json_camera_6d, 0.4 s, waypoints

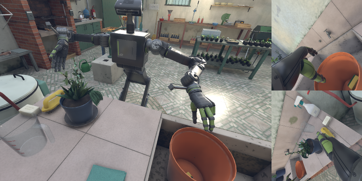R -392 -195 716, 76 50 -41, -57 82 -7, 30, tips 55 104 75, 27 144 97, 4 153 102, -18 145 97, -40 123 85. L 279 144 536, 9 100 1, -3 -1 100, 90, tips 15 6 125, 23 -99 126, 6 -100 125, -10 -40 66, -22 -39 59. Camera 526, 4 -82 -57
{"right": {"position": [-0.392, -0.195, 0.716], "rotation": [-0.303, -0.290, -0.908, -0.571, 0.818, -0.070], "gripper": 0.030, "thumb": [0.055, 0.104, 0.075], "index": [0.027, 0.144, 0.097], "middle": [0.004, 0.153, 0.102], "ring": [-0.018, 0.145, 0.097], "little": [-0.040, 0.123, 0.085]}, "left": {"position": [0.279, 0.144, 0.536], "rotation": [-0.995, 0.094, -0.028, -0.029, -0.005, 1.000], "gripper": 0.090, "thumb": [0.015, 0.006, 0.125], "index": [0.023, -0.099, 0.126], "middle": [0.006, -0.100, 0.125], "ring": [-0.010, -0.040, 0.066], "little": [-0.022, -0.039, 0.059]}}

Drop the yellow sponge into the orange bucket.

{"right": {"position": [-0.392, -0.195, 0.716], "rotation": [-0.309, -0.285, -0.907, -0.562, 0.825, -0.068], "gripper": 0.029, "thumb": [0.055, 0.104, 0.074], "index": [0.027, 0.144, 0.097], "middle": [0.004, 0.153, 0.102], "ring": [-0.017, 0.145, 0.097], "little": [-0.040, 0.123, 0.085]}, "left": {"position": [0.267, 0.067, 0.558], "rotation": [-0.996, 0.091, -0.022, -0.023, -0.006, 1.000], "gripper": 0.091, "thumb": [0.015, 0.006, 0.124], "index": [0.023, -0.100, 0.126], "middle": [0.006, -0.100, 0.125], "ring": [-0.010, -0.040, 0.066], "little": [-0.021, -0.039, 0.058]}}
